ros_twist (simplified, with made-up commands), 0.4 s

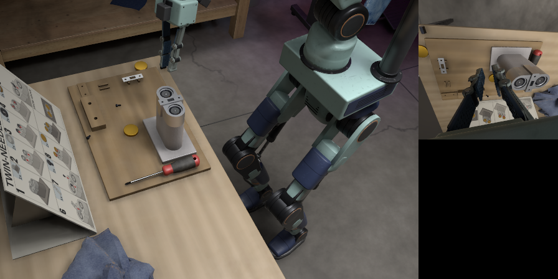R 442 -179 979, 20 17 -96, -18 97 14, 20. Camera 959 657 1851, -41 -49 -77, -83 55 9

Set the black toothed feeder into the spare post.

twist: {linear: {x: -0.056, y: -0.073, z: -0.035}, angular: {x: 0.48, y: -0.07, z: -1.38}}
gripper: {position: 0.020}
